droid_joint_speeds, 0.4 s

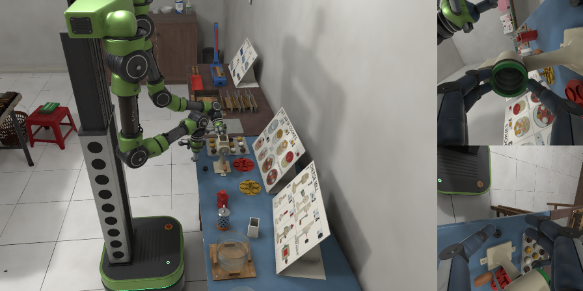R joints -36 -11 110 -5 -107 -65, 305 22 930, -16 52 -84, -11 84 54, 44, tips 0 -31 145, 12 30 147, -12 30 147. L joints 20 6 66 53 -82 -131, 471 129 929, 2 -100 0, 33 0 -95, 50, tips 0 33 144, 12 -34 146, -12 -33 146. Torso joints 768. Base. Camera 256 -1361 1961, 11 81 -58, 99 -11 3

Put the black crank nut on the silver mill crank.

[-0.43, 0.10, -0.21, -0.60, 0.09, 0.00, 0.65, 0.000, 0.000, 0.000, 0.000, 0.000, 0.000, 0.000, 0.000, 0.000, 0.00, 0.00, 0.00, 0.00, 0.00, 0.00, 0.73, 0.000, 0.000, 0.000, 0.000, 0.000, 0.000, 0.000, 0.000, 0.000, 0.000, 0.000, 0.000, 0.000]
